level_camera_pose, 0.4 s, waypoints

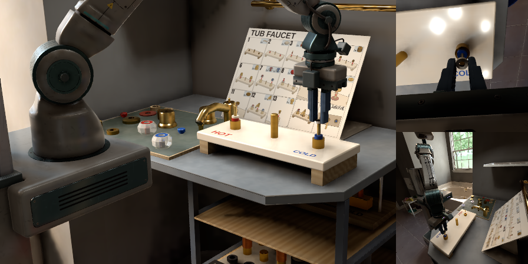R 261 363 1247, 1 100 2, 72 1 -70, 18. Base. Camera 496, -1 30 95, 100 4 0
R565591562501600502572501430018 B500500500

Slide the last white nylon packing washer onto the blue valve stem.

R566592562501600502572501430000
